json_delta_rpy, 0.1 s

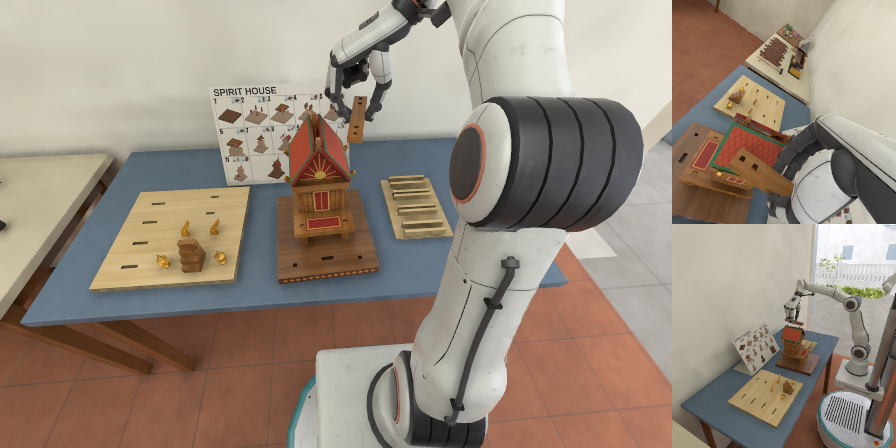R 587 65 303, 1 -2 -100, 19 98 -2, 27, tips 21 39 176, 34 87 178, 9 87 178, -15 61 80, -31 59 72. Base. Head -4 51. Camera 18 151 615, 63 -4 -78, -7 -100 0

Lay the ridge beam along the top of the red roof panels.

{"arm": {"position": {"x": -11.4, "y": 20.9, "z": 10.5}, "rotation": {"roll": 0.1, "pitch": -0.1, "yaw": 3.1}, "grip": 0.09}}
